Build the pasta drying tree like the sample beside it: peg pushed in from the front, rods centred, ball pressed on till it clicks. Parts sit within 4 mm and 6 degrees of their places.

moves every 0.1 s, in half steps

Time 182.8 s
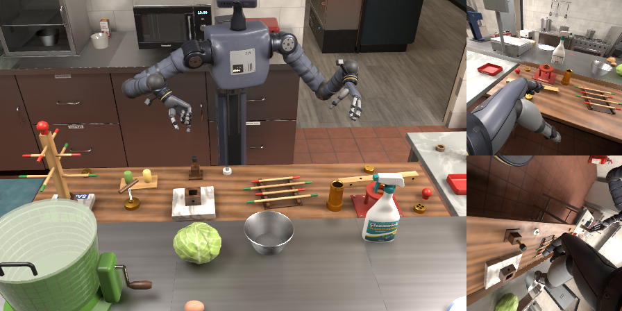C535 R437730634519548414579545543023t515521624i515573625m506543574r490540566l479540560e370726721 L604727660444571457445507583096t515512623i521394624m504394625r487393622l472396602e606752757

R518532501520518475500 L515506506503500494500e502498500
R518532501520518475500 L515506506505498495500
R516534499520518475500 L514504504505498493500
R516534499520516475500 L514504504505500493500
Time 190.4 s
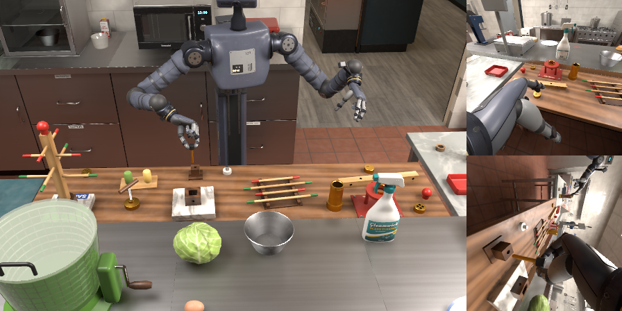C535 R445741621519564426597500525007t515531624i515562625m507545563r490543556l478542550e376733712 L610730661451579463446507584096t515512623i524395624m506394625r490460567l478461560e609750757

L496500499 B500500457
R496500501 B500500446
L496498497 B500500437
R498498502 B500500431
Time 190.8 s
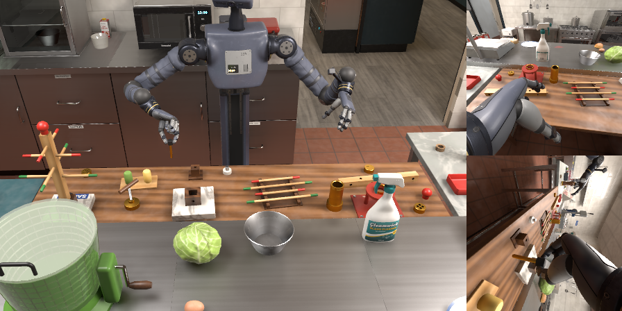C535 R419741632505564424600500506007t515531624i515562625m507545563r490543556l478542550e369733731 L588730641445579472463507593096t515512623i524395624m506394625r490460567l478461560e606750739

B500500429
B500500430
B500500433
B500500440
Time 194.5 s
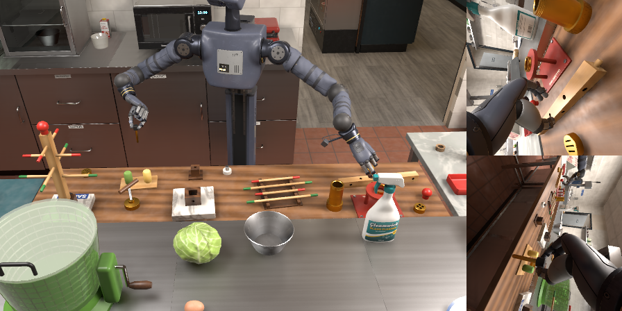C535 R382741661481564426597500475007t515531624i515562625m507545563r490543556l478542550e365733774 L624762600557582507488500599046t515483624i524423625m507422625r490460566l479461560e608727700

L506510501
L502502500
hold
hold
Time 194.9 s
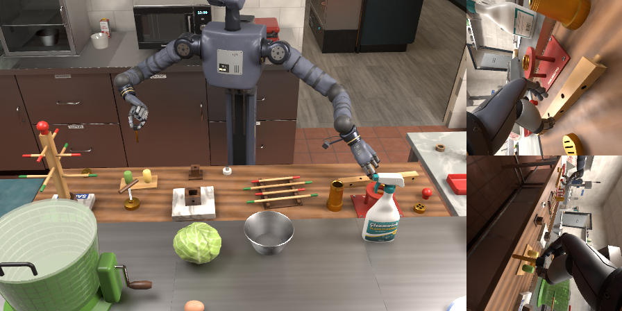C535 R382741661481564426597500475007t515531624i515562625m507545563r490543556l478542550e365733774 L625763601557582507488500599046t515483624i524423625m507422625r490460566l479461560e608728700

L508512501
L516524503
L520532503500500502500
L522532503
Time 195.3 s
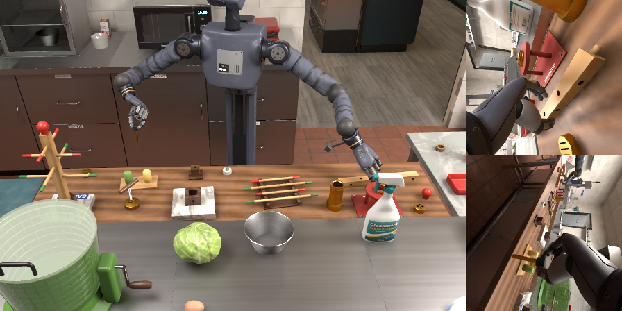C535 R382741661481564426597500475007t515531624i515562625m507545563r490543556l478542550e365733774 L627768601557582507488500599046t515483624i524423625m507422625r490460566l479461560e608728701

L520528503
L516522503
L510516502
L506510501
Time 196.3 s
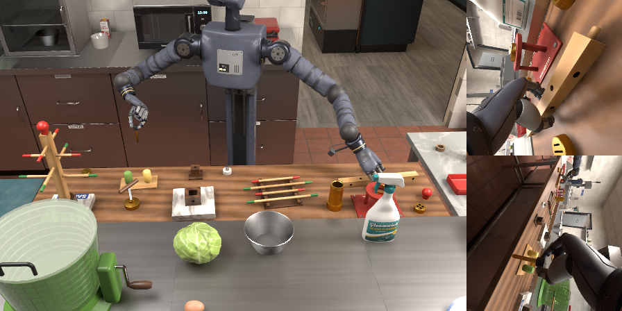C535 R382741661481564426597500475007t515531624i515562625m507545563r490543556l478542550e365733774 L631773601557582507488500599038t515479624i524427625m507426625r490460566l479461560e608730702

Lt500496500i500505500m500505500
Lt500496500i500505500m500505500
Lt500496500i500505500m500505500
Lt500496500i500499500m500505500
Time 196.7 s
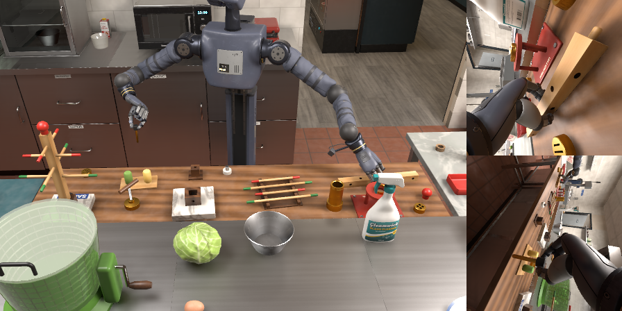C535 R382741661481564426597500475007t515531624i515562625m507545563r490543556l478542550e365733774 L631773601557582507488500599028t515475625i524432625m507431626r490460566l479461560e608730702

Lt500499500i500501500m500501500
Lt501487497i499507499m499506498r500500498l500500499
Lt502474491i498514496m499512494r500500497l501500497
Lt504465485i498517494m499517492r500500497
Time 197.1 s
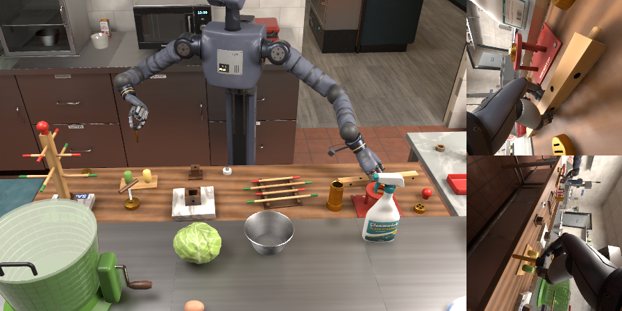C535 R382741661481564426597500475007t515531624i515562625m507545563r490543556l478542550e365733774 L631774601557582507488500599024t515473624i523433625m506433625r490460564l479461558e608730702

Lt504467486r500500497l501499497
Lt504466486i498518494m499517493r500500497
Lr500500497l500500498
Lr500500497l500500498
Rt500515496i503484494
Lr500499497l500499498
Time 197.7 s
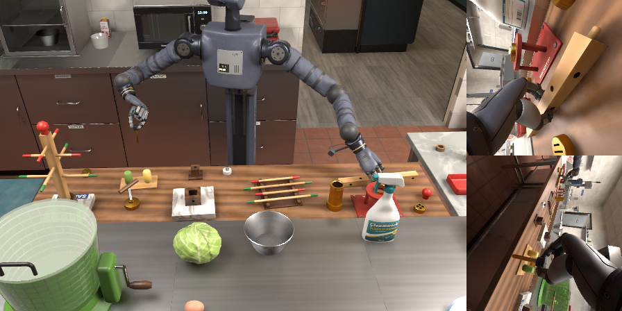C535 R382741661481564426597500475007t515531624i515562625m507545563r490543556l478542550e365733774 L631774601557582507488500599024t515472624i524433625m506433625r490460559l479460554e608730702

L500494500
L500486500
Rt502516495 L498468500r500499499l500499498
L492448501500500502500
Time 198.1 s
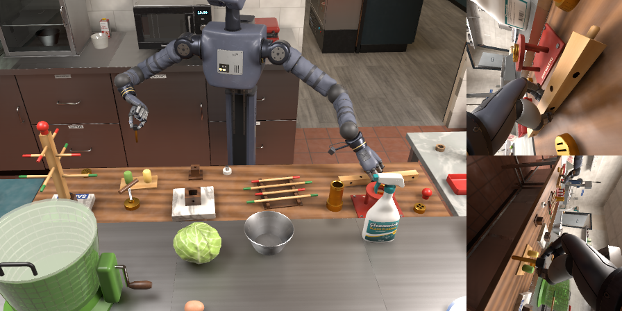C535 R382741661481564426597500475007t514530624i516561625m507545563r490543556l478542550e365733774 L631771601556582507488500599024t515472624i524433625m506433625r490459557l478459552e609729702

L470438499497502508500
L438442496496502515500t503467486r500499499
L416450495495504521500
L406454495492504523500
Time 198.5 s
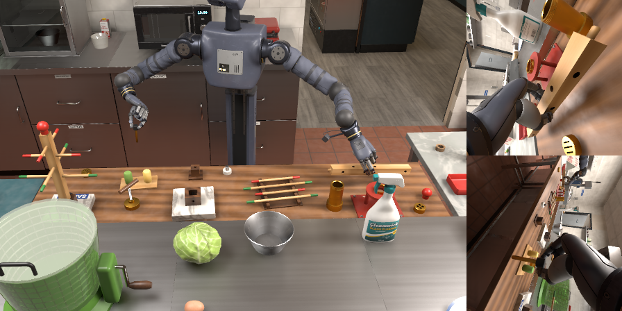C535 R382741661481564426597500475007t514530624i516561625m507545563r490543556l478542550e365733774 L619759600547588503490502600024t515472624i524433625m506433625r490458556l478459551e610726701

L404456495492504525500
L404458495494506525500
L406458495492504525500
L406458495492504525500
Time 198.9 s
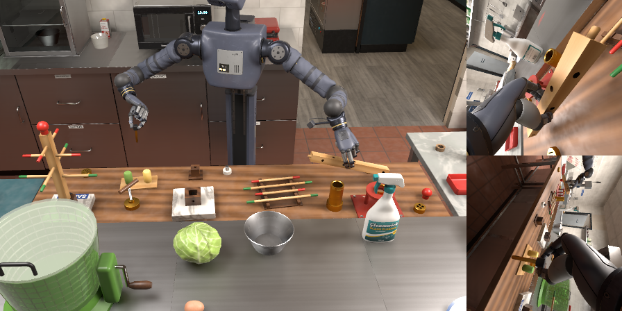C535 R382741661481564426597500475007t514530624i516561625m507545563r490543556l478542550e365733774 L597750599530595496493506600024t515472624i524433625m506433625r490458556l478459551e606729697

L406458493494504525500
Rt503517495i502485495 L404460493494506525500
L404460493492504525500
L404462493494504525500
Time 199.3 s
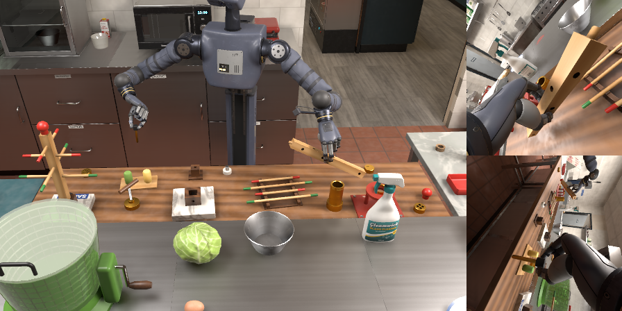C535 R382741661481564426597500475007t515531624i516561625m507545563r490543556l478542550e365733774 L575741597511599490495511599024t515472624i524433625m506433625r490458556l478459551e599733691

L404462491494504525500
L405464489494504525500
L403466487496504526500
L403466487498504524500
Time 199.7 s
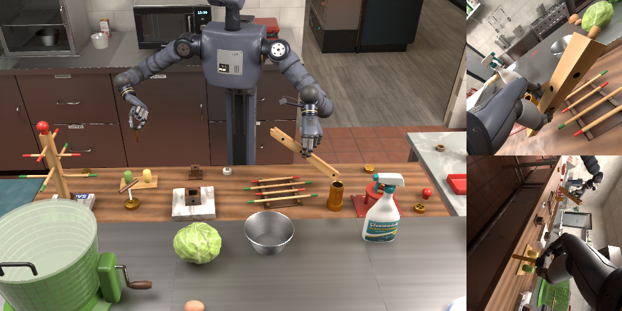C535 R382741661481564426597500475007t515531624i516561625m507545563r490543556l478542550e365733774 L553733595491599486495513599024t515472624i524433625m506433625r490458556l478459551e589736682

L403468485498502524500
L404470483498502526500
L404470483498502526500
L404472481498502524500
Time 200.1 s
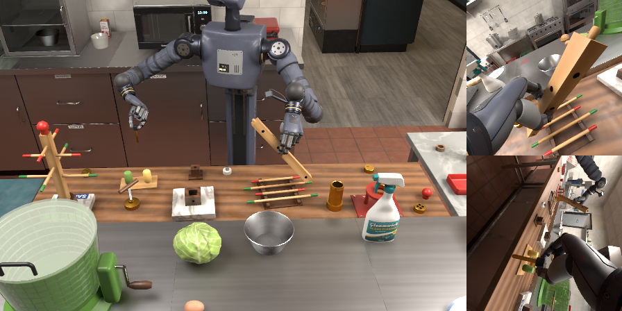C535 R382741661481564426597500475007t515531624i516561625m507545563r490543556l478542550e365733774 L530726591472595486495513599024t515472624i524433625m506433625r490458556l478459551e575737674

L404474479500502524500
L402474478500502526500
L403476476502502525500
L405478475502500525500
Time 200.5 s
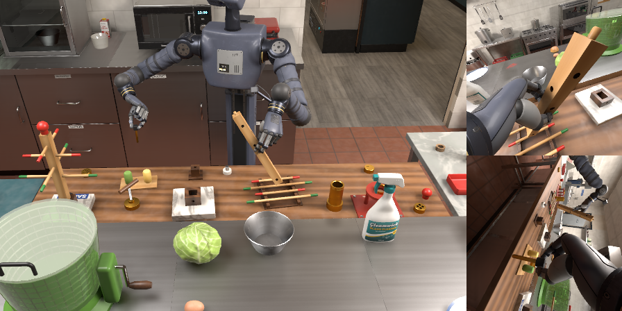C535 R382741661481564426597500475007t515531624i516561625m507545563r490543556l478542550e365733774 L508721586455588488494511599024t515472624i524433625m506433625r490458556l478459551e560736667

L403478474502500525500
L403480474502502525500
L403480472502502525500
L403480472504500525500e450474484
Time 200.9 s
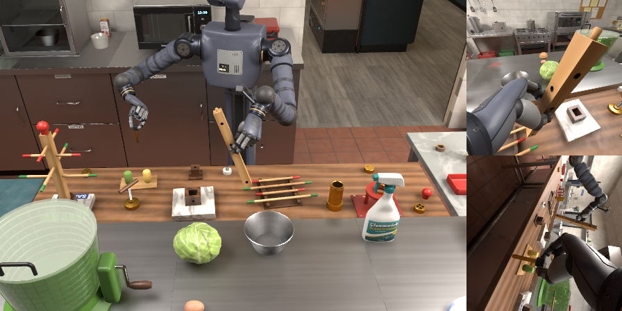C535 R382741661481564426597500475007t515531624i516561625m507545563r490543556l478542550e365733774 L485716580439579490493507600024t515472624i524433625m506433625r490458556l478459551e544733663

L403480472504500525500e473462479
L403482472502500525500e481456477
L407482473502500525500e481454479
L409484473502500525500e466458482
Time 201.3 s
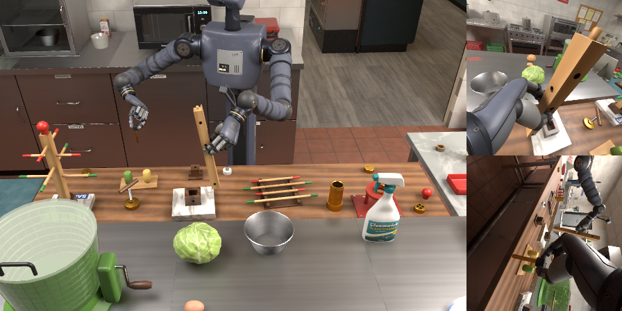C535 R382741661481564426597500475007t515531624i516562625m507545563r490543556l478542550e365733774 L465713575427568493493503600024t514472624i524433625m506433625r490458556l478459551e538723659

L425494478503500521500e457474493
L448508486502500514500e464490500
L473516492501500508500
L492516497
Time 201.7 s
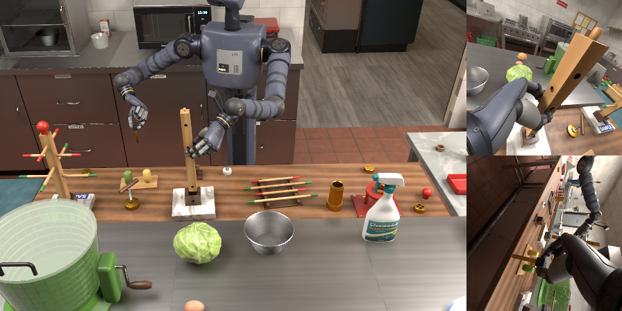C535 R382741661481564426597500475007t515531624i516561625m507545563r490543556l478542550e365733774 L449713571418557495493500600024t514472624i524434625m506433625r490458556l478459551e531719658

L502510500
hold
L502500500
hold
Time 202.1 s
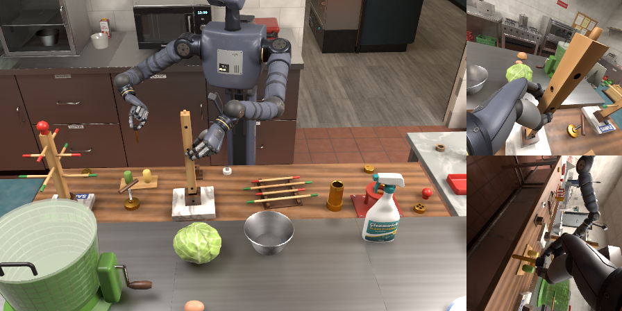C535 R382741661481564426597500475007t515531624i516562625m507545563r490543556l478542550e365733774 L449714571418557494493500600024t514472624i524434625m506433625r490458556l478459551e530720658

hold
hold
hold
L502496502
hold
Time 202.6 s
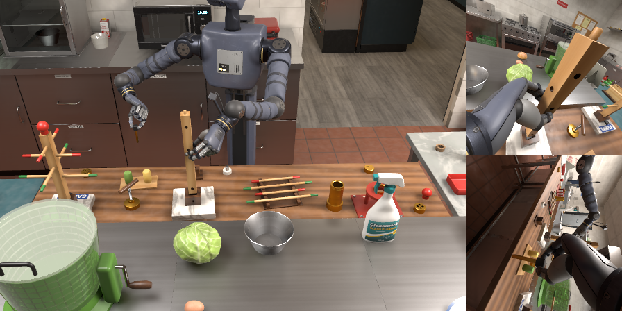C535 R382741661481564426597500475007t515531624i516562625m507545563r490543556l478542550e365733774 L449714571418557494493500600024t514472624i524434625m506433625r490458556l478459551e531720658

hold
hold
L502502502
L502506502502498502500
L500508502
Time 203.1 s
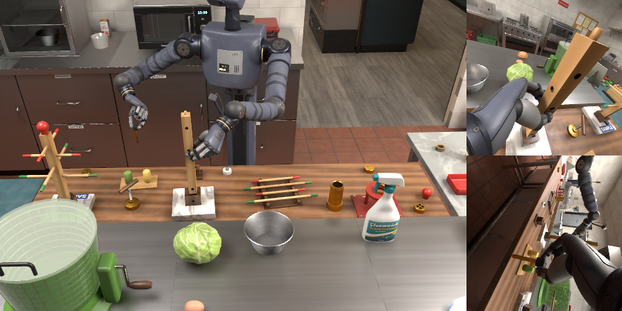C535 R382741661481564426597500475007t515531624i516562625m507545563r490543556l478542550e365733774 L450716571418557494492499600024t514472624i524434625m506433625r490458556l478459551e531721659

L500508502
L500508502
L502510500
L502510500
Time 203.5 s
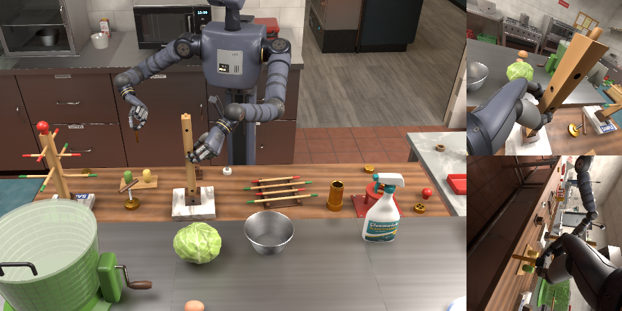C535 R382741661481564426597500475007t515531624i516562625m507545563r490543556l478542550e365733774 L450718571418557494492499600024t514472624i524434625m506433625r490458556l478459551e531722659

L502510502
L500510502
L500508500
L500508500
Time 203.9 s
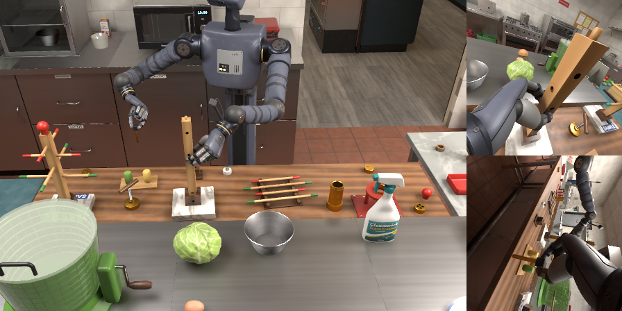C535 R382741661481564426597500475007t515531624i516562625m507545563r490543556l478542550e365733774 L450720571418557494492499600024t514472624i524434625m506433625r490458556l478459551e531724660

L500508502
L502510502
L502510500
L502510500
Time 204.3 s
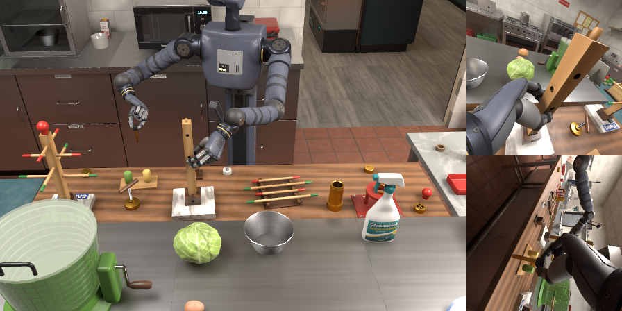C535 R382741661481564426597500475007t515531624i516562625m507545563r490543556l478542550e365733774 L450723571418557494492499600024t514472624i524434625m506433625r490458556l478459551e531725660

L500508500
L500508502
L500510502
L502510500
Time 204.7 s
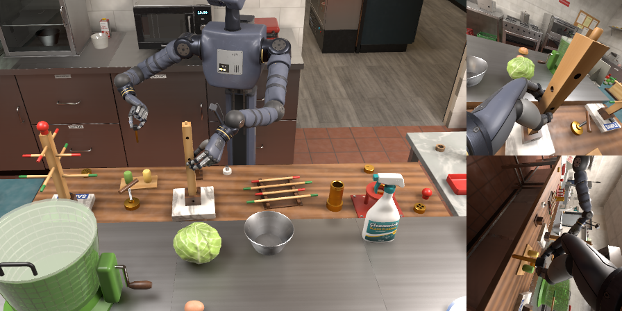C535 R382741661481564426597500475007t515531624i516562625m507545563r490543556l478542550e365733774 L449725571418557494492499600024t514472624i524434625m506433625r490458556l478459551e531726661

L502508500
L502508500
L500510500
L500508502
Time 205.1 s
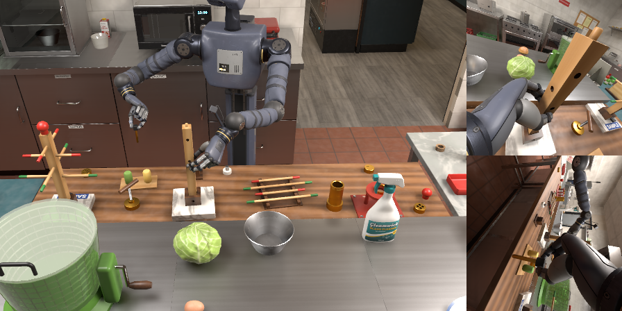C535 R382741661481564426597500475007t515531624i516562625m507545563r490543556l478542550e365733774 L449727571418556494492500600024t515472624i524433625m506433625r490458556l478459551e531727661

hold
hold
hold
L500500500500500500500
hold
hold
hold
L500498500
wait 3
L500500500t503476492i498513497m500512496r500499500
L502504500t501493498i499504499m500504499r500499500
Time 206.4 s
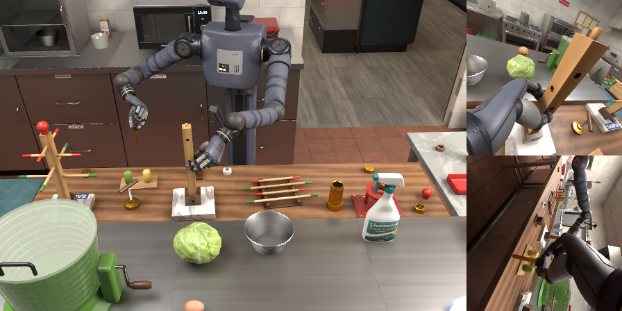C535 R382741661481564426597500475007t515531624i516562625m507545563r490543556l478542550e365733774 L449727571418556494492500600024t515472624i523433625m506433625r490458556l478459551e531727661

L502506500t500501500i500499500m500499500r500501500
Lt500502500i500498500m500498500r500501500
Lt500503500i500497500m500497500
Lt500504500i500496500m500496500
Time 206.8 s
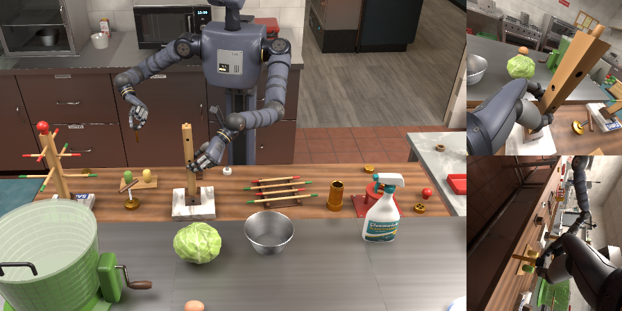C535 R382741661481564426597500475007t515531624i516562625m507545563r490543556l478542550e365733774 L450728571418556494492500600030t515475624i523431625m507431625r490458556l478459551e531727661

Rt503517495i502485495 Lt500510500i500491500m500491500r500502503l500501501
Lt500508500i500494500m500493500r500501506l501502505
Lt500505500i500496500l500501504
Lr500500503l500501503
